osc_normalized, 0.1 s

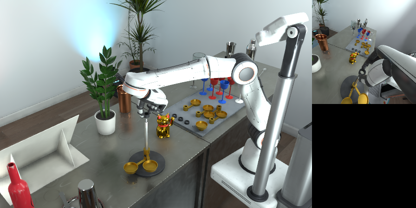R 454 356 317, 30 1 -96, 9 -100 2, 13, tips 21 42 176, 22 88 178, 10 64 89, -15 61 80, -31 60 72. Base. Camera -532 1072 1115, 67 -52 -53, -61 -79 0

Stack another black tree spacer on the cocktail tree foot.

[0.002, 0.008, -0.013, 0.000, 0.000, 0.000, 1.00, 0.000, 0.000, 0.000, 0.000, 0.000, 0.000, 0.000, 0.000, 0.000, 0.000, 0.000, 0.000, 0.000, 0.000, 0.000, 0.000, 0.000, 0.000]
